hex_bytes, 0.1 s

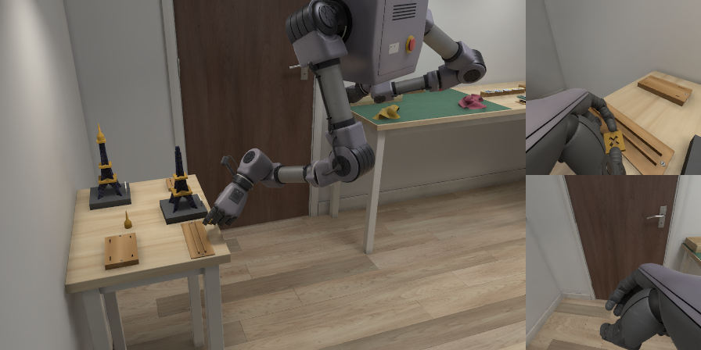R 272 508 1749, -63 77 -13, -20 0 98, 19, tips 15 30 124, 22 63 126, 5 64 126, -11 40 66, -27 38 59. L -165 665 1132, -57 81 10, 17 -1 99, 12, tips 15 -27 108, 22 -63 110, 5 -44 64, -12 -42 57, -28 -39 52. Base. Camera 700, 0 41 91, 100 1 0

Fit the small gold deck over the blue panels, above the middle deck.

800800800800800800CD68008008008008008008008008008008008008008008008037F87F9800800800FFF800800800800800800800800800800800800800800800800800800
